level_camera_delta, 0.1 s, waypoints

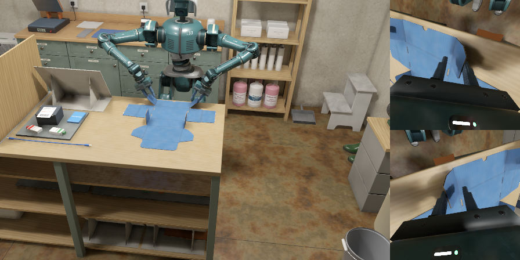R -263 1102 2042, 47 88 -5, 88 -47 -10, 36. L 32 1102 2008, -47 88 5, 87 47 -10, 35. Base. Camera 1156, 2 56 83, 100 -3 0

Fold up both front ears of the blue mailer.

R511492499499500496499 L489491502501500504499 B501500500
